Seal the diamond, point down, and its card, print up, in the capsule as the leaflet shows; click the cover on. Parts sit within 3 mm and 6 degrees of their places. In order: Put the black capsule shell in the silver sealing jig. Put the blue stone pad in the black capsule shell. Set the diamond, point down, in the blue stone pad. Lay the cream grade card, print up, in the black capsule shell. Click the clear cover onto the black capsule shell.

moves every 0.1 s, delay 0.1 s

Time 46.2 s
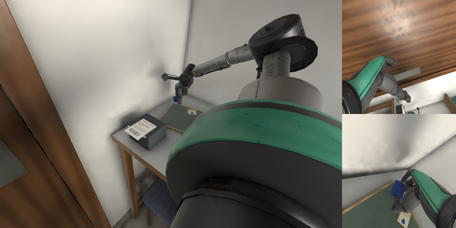C535 R518601422500600500490500600026t516519606i517575607m506545563r490541557l479540552e561513335 L407564217526463589595492469096t515512623i521394624m504394625r487393622l472396602e496600143 E440533

R501498501500501500500
R505491504502505500500
R510482507505511499500
R518472509507518498500
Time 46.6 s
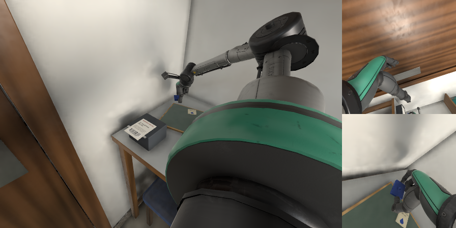C535 R520599424500600502495498600026t516519606i517575607m506545563r490542556l478541551e561512335 L407564217526463589595492469096t515512623i521394624m504394625r487393622l472396602e496600143 E440533

R525465509508523498500
R531464507509527499500
R534468504510529500500
R536473499509530501500
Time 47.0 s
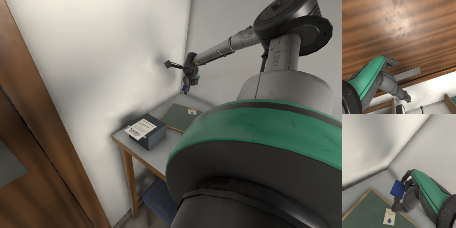C535 R531585428505599514530486594026t516519606i517575607m506545563r490542556l478541551e558503331 L407564217526463589595492469096t515512623i521394624m504394625r487393622l472396602e496600143 E440533

R537478495508530502500
R538482490507531503500
R539487486507531504500
R539491482506531505500
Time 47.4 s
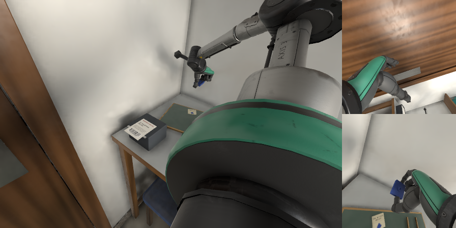C535 R547576425509597523569477569026t516519606i517575607m506545563r490542556l478541551e557497327 L407564217526463589595492469096t515512623i521394624m504394625r487393622l472396602e496600143 E440533

R540494479506530506500
R540498476505530506500
R539501474504531507500
R538503472504531507500
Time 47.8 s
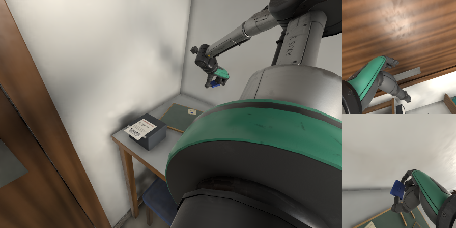C535 R564573416511595528593480531026t516519606i517575607m506545563r490542556l478541551e558493324 L407564217526463589595492469096t515512623i521394624m504394625r487393622l472396602e496600143 E440533

R538505470504530508500
R537507468503530508500
R537509467503531509500
R536510465503531509500
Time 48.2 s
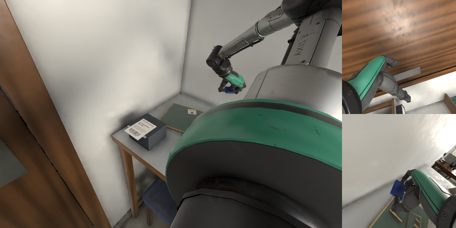C535 R581575403513595529599491486026t516519606i517575607m506545563r490542556l478541551e562492320 L407564217526463589595492469096t515512623i521394624m504394625r487393622l472396602e496600143 E440533

R534511465503530509500
R533511464502530508500
R532512464502530509500e516505490
R531512464502530509500
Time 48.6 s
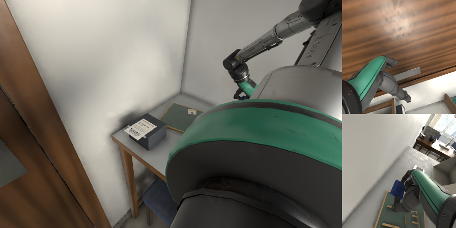C535 R595580388513595528583505444026t516519606i517575607m506545563r490542556l478541551e567492316 L407564217526463589595492469096t515512623i521394624m504394625r487393622l472396602e496600143 E440533

R529513464501530509500
R528512464501531509500
R526511464501531509500
R524510464500530509500
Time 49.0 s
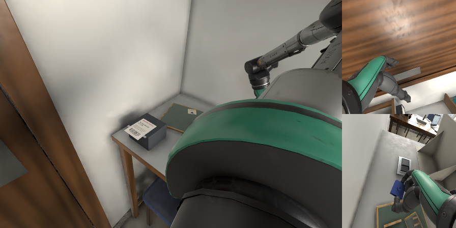C535 R608585373512596525548517414026t516519606i517575607m506545563r490542556l478541551e574494311 L407564217526463589595492469096t515512623i521394624m504394625r487393622l472396602e496600143 E440533

R523510465499530509500
R522510467498530509500
R520509468497530508500
R517508469496530508500
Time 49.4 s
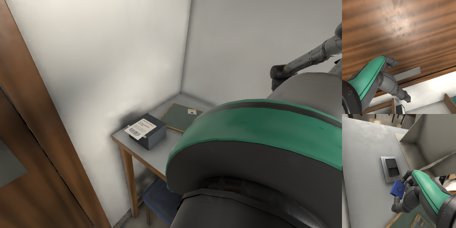C535 R617590357509598519503519402026t516519606i517575607m506545563r490542556l478541551e580498308 L407564217526463589595492469096t515512623i521394624m504394625r487393622l472396602e496600143 E440533

R515507470495530508500e516516493
R514506471495529507500
R513505472494528507500
R509503477494525505500
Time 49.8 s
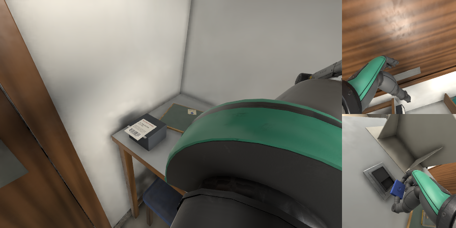C535 R623593344505599509459510409026t516519606i517575607m506545563r490542556l478541551e586504305 L407564217526463589595492469096t515512623i521394624m504394625r487393622l472396602e496600143 E440533

R506502484495520504500
R504501489496513502500
R502501493497507501500
R501500496498504501500
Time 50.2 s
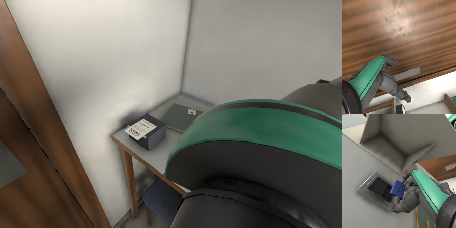C535 R626594337501600501437502423026t516519606i517575607m506545563r490542556l478541551e589509304 L407564217526463589595492469096t515512623i521394624m504394625r487393622l472396602e496600143 E440533

R501500498499503501500
hold
hold
hold
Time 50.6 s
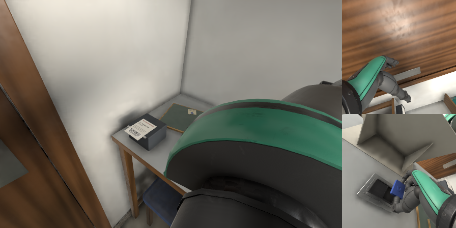C535 R626595336500600500434500425026t516519606i517575607m506545563r490542556l478541551e590510304 L407564217526463589595492469096t515512623i521394624m504394625r487393622l472396602e496600143 E440533

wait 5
R500505501499500496500
R501512502498501491500
R501519503498501487500
R502522504497500485500
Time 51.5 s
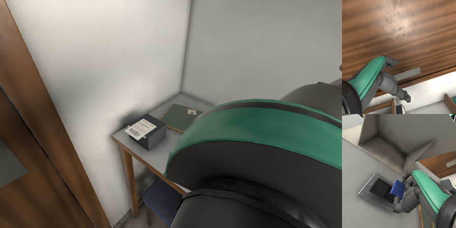C535 R626597337506600499434503425026t516519606i517575607m506545563r490542556l478541551e589510305 L407564217526463589595492469096t515512623i521394624m504394625r487393622l472396602e496600143 E440533

R501519503498500489500
R500515501499500494500
R500510500500501497500
R498507500
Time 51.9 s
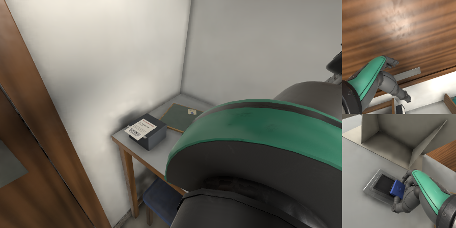C535 R628605338522598496435511425026t516519606i517575607m506545563r490542556l478541551e587510309 L407564217526463589595492469096t515512623i521394624m504394625r487393622l472396602e496600143 E440533

R497506500
R497505500
R496503500
R496502501
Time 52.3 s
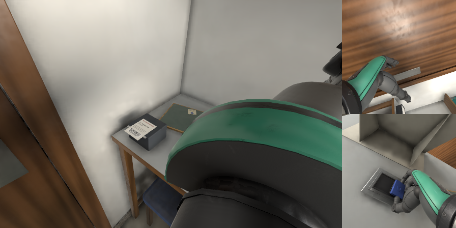C535 R627608338523597495434512425026t516519606i517575607m506545563r490542556l478541551e587511310 L407564217526463589595492469096t515512623i521394624m504394625r487393622l472396602e496600143 E440533

R497502501500500503500
R498502501500500507500
R500502501500500509500
R501502500501500509500
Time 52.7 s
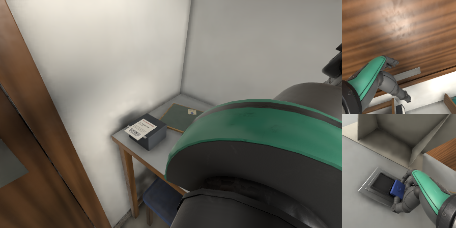C535 R625608338518598495434509425026t516519606i517575607m506545563r490542556l478541551e588512310 L407564217526463589595492469096t515512623i521394624m504394625r487393622l472396602e496600144 E440533

R501502500502500509500
R500503500502500508500
R500502500501500505500
hold
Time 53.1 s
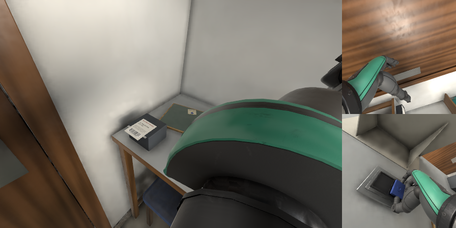C535 R625609338506600497433501426026t516519606i517575606m506545563r490542556l478541551e590517310 L407564217526463589595492469096t515512623i521394624m504394625r487393622l472396602e496600144 E440533

hold
Rt499504499i500496500l500501500
Rt500501500i500499500l500501500
Rt500499500i500501500l500499500
Rt499498500i500501500l500499500
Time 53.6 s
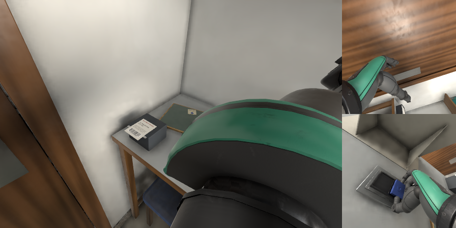C535 R625609338504600497433501426026t516519606i516575607m506545563r490542556l478542551e590518310 L407564217526463589595492469096t515512623i521394624m504394625r487393622l472396602e496600143 E440533

Ri500502500
Rt500497502i500502502
Rt500496503i499502503
Rt500495503
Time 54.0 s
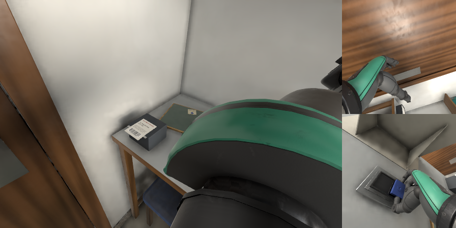C535 R625609338504600497433501426028t516518606i516578607m506545563r490542556l478541551e590518310 L407564217526463589595492469096t515512623i521394624m504394625r487393622l472396602e496600144 E440533

Ri500500501
Rt499494503
Ri500500499
Rt500494502
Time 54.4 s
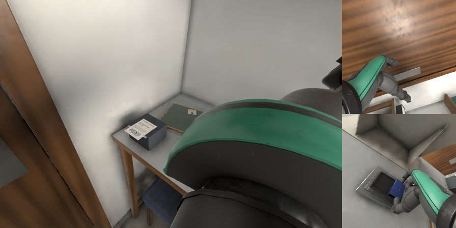C535 R625608338504600498433501426030t516517607i516579610m506545563r490542556l478541551e590517310 L407564217526463589595492469096t515512623i521394624m504394625r487393622l472396602e497600144 E440533

Rt500494503
hold
R501502502t500494502
R501497502t500493502
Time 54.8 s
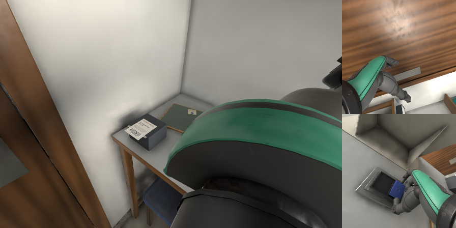C535 R625608338504600498433501426031t516516608i516579609m506545563r490542556l478541551e590517309 L407564217526463589595492469096t515512623i521394624m504394625r487393622l472396602e497600144 E440533

R501490502
R501480500500500502500t500499500m500499503r500499502l501500501
R500474499502500503500t500503499i500500501m500499506r500499504l501498503
R500476498502500503500t500504499l501499505
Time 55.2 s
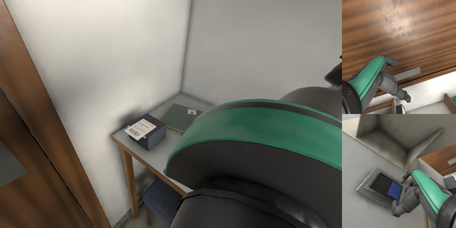C535 R625604338503600498433500426037t515510610i516579609m506544563r490542557l478541551e589515308 L407564217526463589595492469096t515512623i521394624m504394625r487393622l472396602e496600143 E440533

R500483499501500502500m500500506r500499506
R500492500m500500506r500499505l500500502
Rr500499505l500500502
Ri500501500r500500502
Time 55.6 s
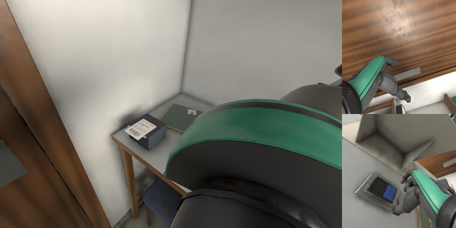C535 R625597338500600500433500426033t516514609i516579610m506544572r490540563l478540556e589511306 L407564217526463589595492469096t515512623i521394624m504394625r487393622l472396602e496600144 E440533

Rr500500501l501500502
Rr500500501
Rl500500502
R499500502501499500500t500503498i500497498
R493500509503497497500t501509497i501491498l500500501
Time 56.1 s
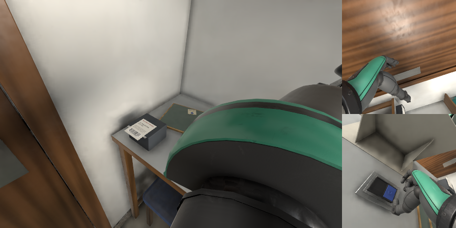C535 R625597338500600500433500426033t515514609i516580609m506544574r490540566l479539559e589511306 L407564217526463589595492469096t515512623i521394624m504394625r487393622l472396602e496600143 E440533

R485499517505495494500t502512498i502488499
R475499528508492490500t501510499i501489500e489480499
R466499538511489487500t501508500i501489500
R459498543511486486500i501495500
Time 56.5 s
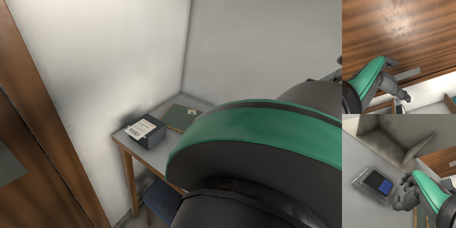C535 R620597345508599507439511421016t517525607i517568608m506544574r490540566l478539560e586506306 L407564217526463589595492469096t515512623i521394624m504394625r487393622l472396602e496600143 E440533

R454497543510484487500t501504500i501495500
R450497540509480489500i500499500
R447497535506478490500t499497499i500495499m500500499r500500499l500500499
R443497526502476492500t500499500i500499500m500500501r500500499l501500500e481490512
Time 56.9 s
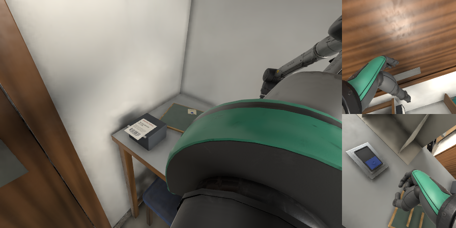C535 R601595364523594526464533413007t518531607i518562608m506544574r490540566l478539560e577496310 L407564217526463589595492469096t515512623i521394624m504394625r487393622l472396602e496600143 E440533

R439497517498475495500t500502500m500500501r500501500
R438498510494476499500t500503499i500499499m499500500r500500499
R438502507490479502500t500502500i500501500m499500500r500500501
R438504508485481506500t500501500i500499500r499500500
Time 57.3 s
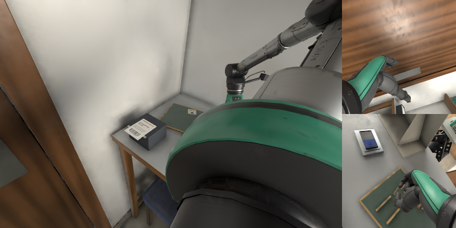C535 R576594373520593532500533406006t518531606i518560608m506543574r490540566l479539559e569494316 L407564217526463589595492469096t515512623i521394624m504394625r487393622l472396602e496600143 E440533

R441506510482484508500t500503499i500497499m500500499r500500499l500500499
R451506511482488508500t500501500i500499500m501500500r500500499l500499500
R463506510484492507500t500501500i500501500r500500501
R477504507489496505500m500500501r500500501l500500501
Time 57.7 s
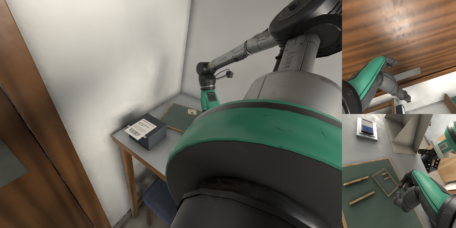C535 R551596376506599512521511403002t517533606i518559607m506543573r490540565l479539559e564504329 L407564217526463589595492469096t515512623i521394624m504394625r487393622l472396602e496600143 E440533

R488502503494498503500
R494501502497499502500
R496501501
hold
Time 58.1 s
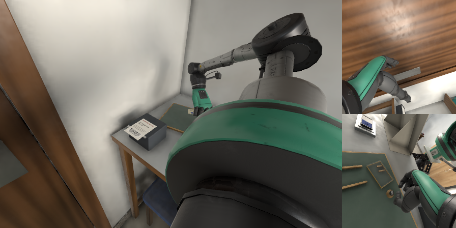C535 R543598378500600501525500403003t517534606i518560608m506543574r490540566l479539560e562513334 L407564217526463589595492469096t515512623i521394624m504394625r487393622l472396602e496600143 E440533

hold
hold
R500499500
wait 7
R500507499501499500500
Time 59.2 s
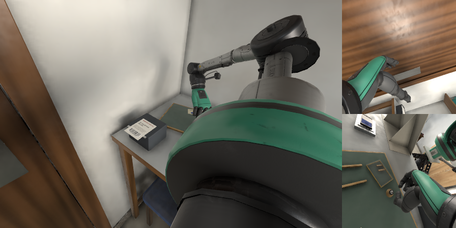C535 R543598378500600500525500403003t517534606i518560608m506543574r490540566l479539560e562513335 L407564217526463589595492469096t515512623i521394624m504394625r487393622l472396602e496600143 E440533

R500515498502499501500
R500520497503500501500
R500521497503500501500
R500518498502500501500
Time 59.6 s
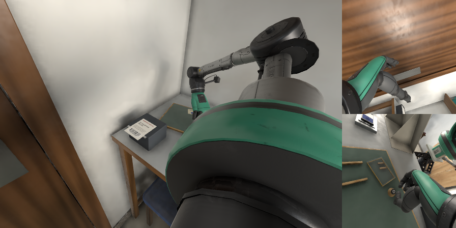C535 R543603378499600503526503404003t517534606i518560608m506543574r490540566l479539560e562514335 L407564217526463589595492469096t515512623i521394624m504394625r487393622l472396602e496600143 E440533

R500513499
R500509500
R500506500
R500503500
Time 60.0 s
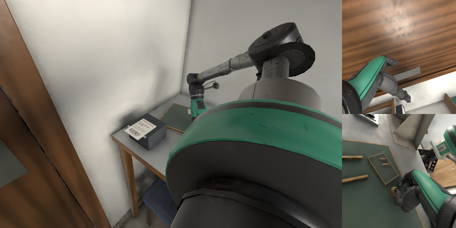C535 R543609377498600505526505404003t517534606i518560608m506543574r490540566l479539560e562516336 L407564217526463589595492469096t515512623i521394624m504394625r487393622l472396602e496600143 E440533

hold
R500501500t500499501
hold
hold
Rt500499502
R500502500
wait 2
